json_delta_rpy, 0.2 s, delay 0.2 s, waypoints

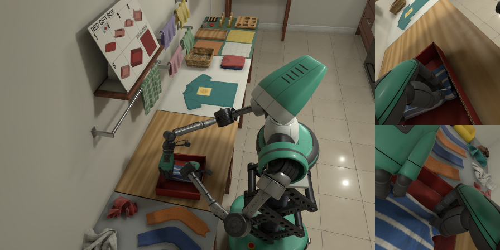R 565 78 54, 0 -1 -100, 4 100 -1, 0, tips 16 36 124, 21 51 126, 5 48 126, -12 47 121, -28 49 110. L 429 78 57, 0 -1 -100, 1 100 -1, 0, tips 15 -39 125, 22 -52 126, 3 -50 127, -13 -47 122, -28 -49 109. Base. Camera 253 984 1303, 16 -71 -68, -99 -16 -6

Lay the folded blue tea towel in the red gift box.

{"right": {"position": {"x": 1.1, "y": 26.5, "z": -18.3}, "rotation": {"roll": -0.1, "pitch": -0.2, "yaw": -1.2}, "thumb": {"thumb_x": 5.3, "thumb_y": 42.6, "thumb_z": -24.9}, "index": {"index_x": -3.0, "index_y": -25.2, "index_z": -13.2}, "middle": {"middle_x": -0.1, "middle_y": -13.5, "middle_z": -7.7}, "ring": {"ring_x": 0.0, "ring_y": 0.2, "ring_z": -0.1}, "little": {"little_x": 0.0, "little_y": 0.4, "little_z": 0.0}}, "left": {"position": {"x": -0.2, "y": 27.0, "z": -19.4}, "rotation": {"roll": 0.5, "pitch": 0.0, "yaw": 0.0}, "thumb": {"thumb_x": 7.0, "thumb_y": -45.0, "thumb_z": -27.3}, "index": {"index_x": -3.5, "index_y": 26.1, "index_z": -14.0}, "middle": {"middle_x": 2.9, "middle_y": 15.8, "middle_z": -8.7}, "ring": {"ring_x": 0.0, "ring_y": -0.2, "ring_z": -0.1}, "little": {"little_x": 0.0, "little_y": -0.3, "little_z": 0.0}}, "base": {"forward": 0.0, "left": 0.4, "turn_left": 0.0}}
